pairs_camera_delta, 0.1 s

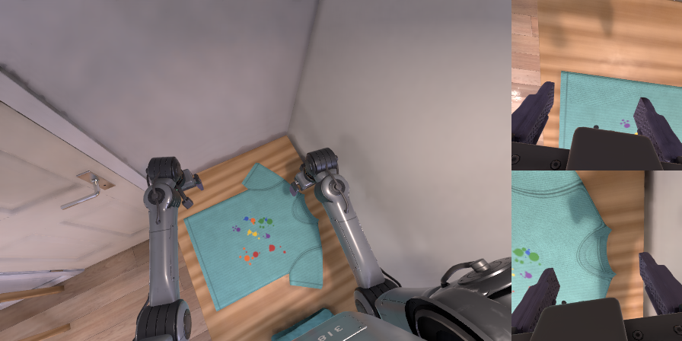R 178 53 826, 0 36 93, 89 -43 17, 94. L -243 74 813, 0 36 93, 92 -37 14, 94. Base. Camera 959, 0 -36 -93

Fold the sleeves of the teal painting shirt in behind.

R: position x=-2 y=+1 z=+6 rotation rx=+0.0 ry=-1.9 rz=-4.9 grip=-40 | L: position x=+0 y=+10 z=+4 rotation rx=+0.0 ry=+1.9 rz=+4.9 grip=-39
